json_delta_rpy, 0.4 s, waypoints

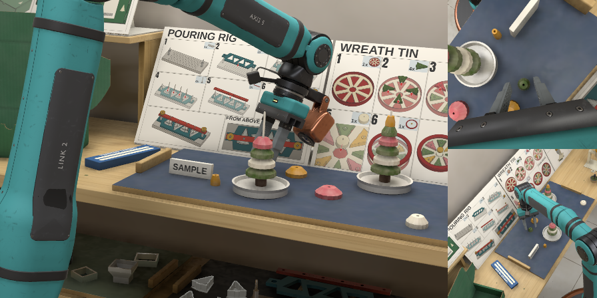R 568 -234 53, -29 26 -92, 66 75 0, 46. Camera -841 -635 432, 92 32 -25, 34 -94 4

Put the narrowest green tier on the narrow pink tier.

{"arm": {"position": {"x": 0.5, "y": -0.1, "z": -23.4}}}
